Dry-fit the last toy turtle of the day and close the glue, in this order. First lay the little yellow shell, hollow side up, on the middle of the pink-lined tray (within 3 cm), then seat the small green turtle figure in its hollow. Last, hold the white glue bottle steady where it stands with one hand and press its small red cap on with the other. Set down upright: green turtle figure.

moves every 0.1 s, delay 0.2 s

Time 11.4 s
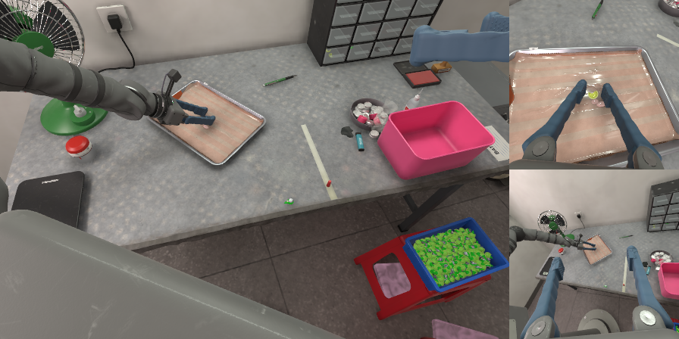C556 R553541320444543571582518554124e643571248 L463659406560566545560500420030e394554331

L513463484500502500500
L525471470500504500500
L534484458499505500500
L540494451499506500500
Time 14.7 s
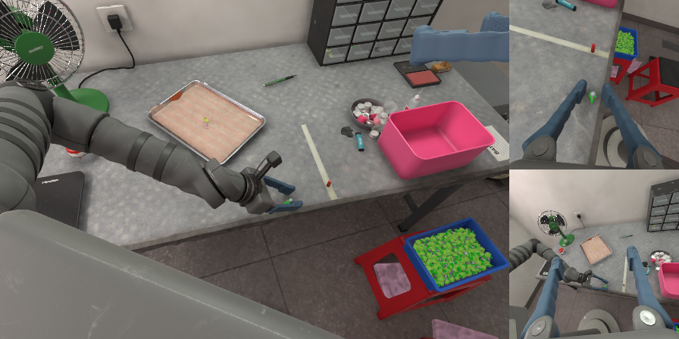C556 R553541320444543571582518554124e643571248 L527659334569568525534500406030e406581331

L500501500500500500478
hold
hold
L500500500
hold
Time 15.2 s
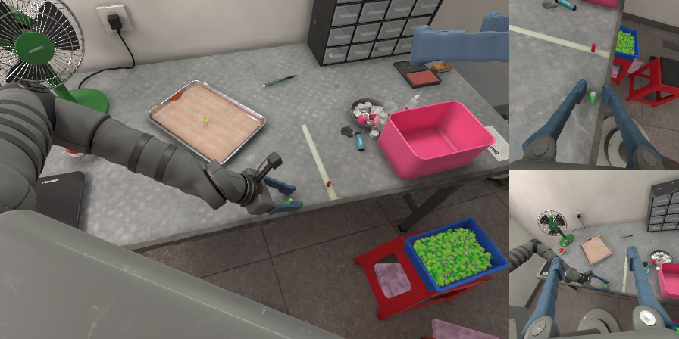C556 R553541320444543571582518554124e643571248 L527660334569568525534500406025e407582331

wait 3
L499492501
L497484503
L492472507500499500500
L487466513500497500500
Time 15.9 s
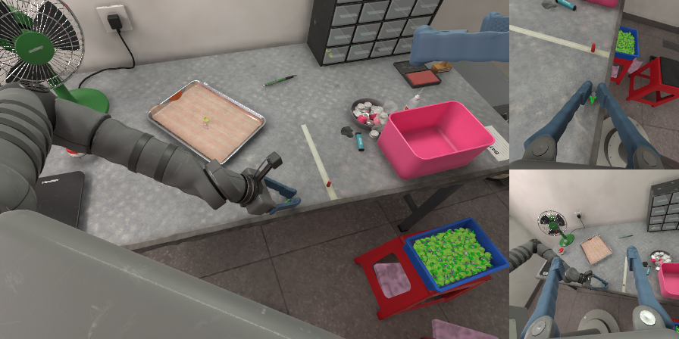C556 R553541320444543571582518554124e643571248 L527659334569568525534500406009e407581331

L476469522500493500500
L466478531500490500500
L458489539500487500500
L454495543500486499500
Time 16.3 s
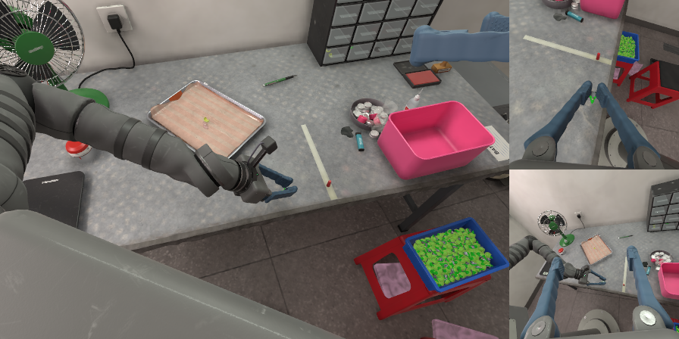C556 R554541320444543571582518554124e643571248 L522649338568568527537500407009e401573331

L453499544501485499500
L452501544501485499500
L452501544501485500500
L452501544501484500500
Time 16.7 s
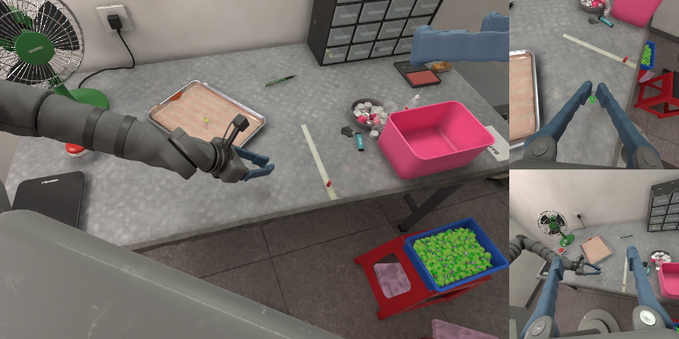C556 R553541320444543571582518554124e643571248 L507646352563567538552500414009e390568325

L452500544500484499500
L452501544500484499500
L451500544501485500500
L452501543501485500500
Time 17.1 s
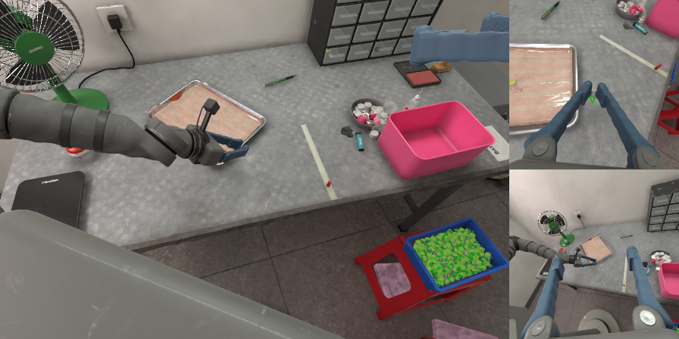C556 R554541320444543571582518554124e643571248 L490647367555567550567500425009e381565318

L452503543501486500500
L453506543501487500500
L455511540501491500500
L460515535500494500500
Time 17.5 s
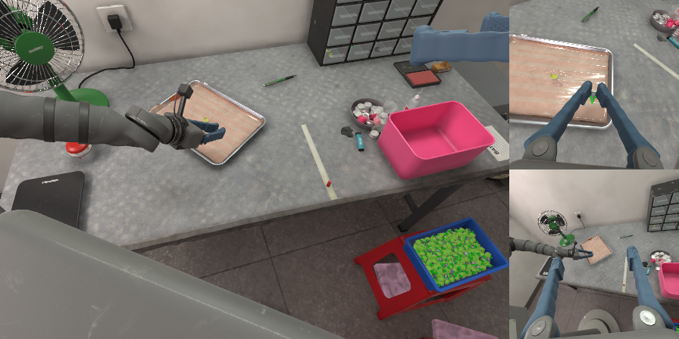C556 R553541320444543571582518554124e643571248 L473647382546566559579500438009e377563313

L470514527
L480512518
L490507509
hold
